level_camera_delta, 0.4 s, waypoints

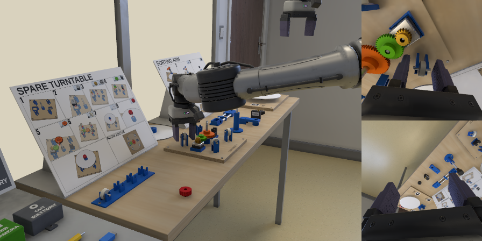R 404 42 1198, 0 100 0, -93 0 -36, 94. L 9 370 1059, 0 100 0, -96 0 -27, 44. Base. Camera 1217, 0 29 96, 100 1 0

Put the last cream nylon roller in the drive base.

L491466485500504500500 B500500500
